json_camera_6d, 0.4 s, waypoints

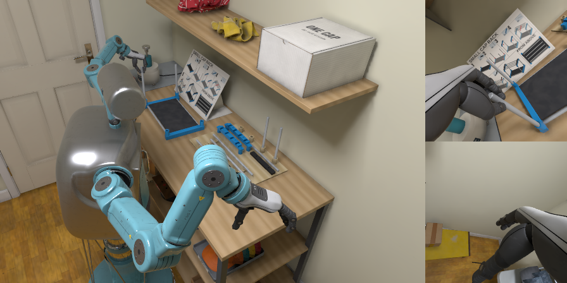R 112 189 750, 5 78 62, 100 -3 -5, 96, tips 15 -12 123, 21 106 124, 4 106 125. L -406 -407 1894, 7 74 67, -85 39 -35, 2, tips 15 -36 124, 24 -55 125, 6 -53 125. Base. Camera 1122, 4 -78 -62
{"right": {"position": [0.112, 0.189, 0.750], "rotation": [0.018, -0.622, 0.783, 0.999, -0.028, -0.046], "gripper": 0.096, "thumb": [0.015, -0.012, 0.123], "index": [0.021, 0.106, 0.124], "middle": [0.004, 0.106, 0.125]}, "left": {"position": [-0.406, -0.407, 1.894], "rotation": [0.520, 0.546, -0.657, -0.852, 0.394, -0.346], "gripper": 0.002, "thumb": [0.015, -0.036, 0.124], "index": [0.024, -0.055, 0.125], "middle": [0.006, -0.053, 0.125]}, "base": [0.000, 0.000, 0.000]}

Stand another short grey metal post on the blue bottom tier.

{"right": {"position": [0.112, 0.189, 0.751], "rotation": [0.012, -0.622, 0.783, 0.998, -0.035, -0.043], "gripper": 0.096, "thumb": [0.015, -0.012, 0.123], "index": [0.021, 0.106, 0.124], "middle": [0.004, 0.106, 0.125]}, "left": {"position": [-0.406, -0.403, 1.897], "rotation": [0.522, 0.542, -0.659, -0.851, 0.390, -0.353], "gripper": 0.000, "thumb": [0.016, -0.052, 0.118], "index": [0.021, -0.043, 0.120], "middle": [0.006, -0.048, 0.122]}, "base": [0.000, 0.000, 0.000]}
